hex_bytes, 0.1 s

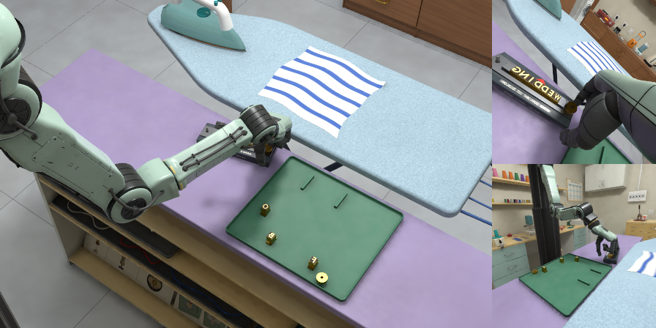R 47 1357 1193, 0 100 0, 39 0 92, 36, tips 20 20 149, 19 96 150, 7 53 89, -13 49 80. Camera 1408, -1 76 65, 100 1 0

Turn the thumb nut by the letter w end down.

7E47BC803800800800B5F800800800800800800800800800800800800
